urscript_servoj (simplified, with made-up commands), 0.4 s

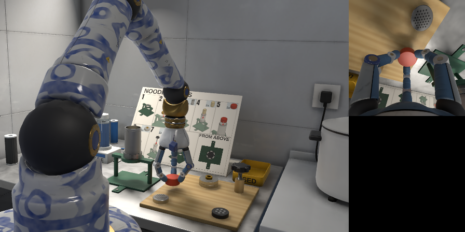R joints -16 42 -18 97 17 44 -91, 549 25 838, -1 0 -100, 15 99 -1, 36, tips 0 -25 146, 23 13 146, -23 13 146. Torso joints 508. Base. Camera -317 -340 1202, 90 38 -19, 40 -92 4
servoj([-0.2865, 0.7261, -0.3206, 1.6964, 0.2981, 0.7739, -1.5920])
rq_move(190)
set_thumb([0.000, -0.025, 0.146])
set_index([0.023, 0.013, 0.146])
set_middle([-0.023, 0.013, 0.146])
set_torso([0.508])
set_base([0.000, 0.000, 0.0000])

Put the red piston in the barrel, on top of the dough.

servoj([-0.3272, 0.5656, -0.3383, 1.6231, 0.2086, 0.9910, -1.6851])
rq_move(217)
set_thumb([0.000, -0.016, 0.143])
set_index([0.011, 0.007, 0.141])
set_middle([-0.011, 0.007, 0.141])
set_torso([0.507])
